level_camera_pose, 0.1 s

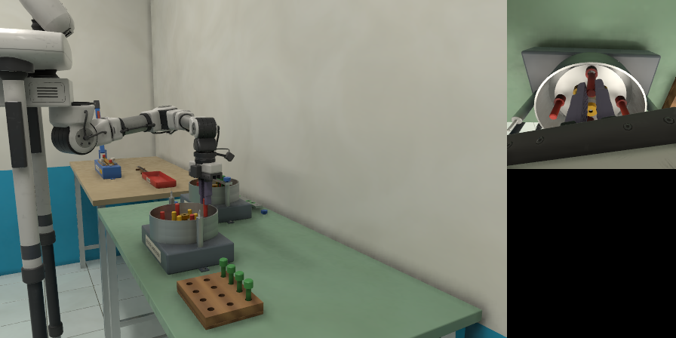R -147 314 1231, 0 100 -1, 69 -1 -73, 13. Base. Camera 1290, 0 17 99, 100 -1 0
R463579558500600499569499427013 B500500500

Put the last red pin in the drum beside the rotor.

R463579558500600499569499427000
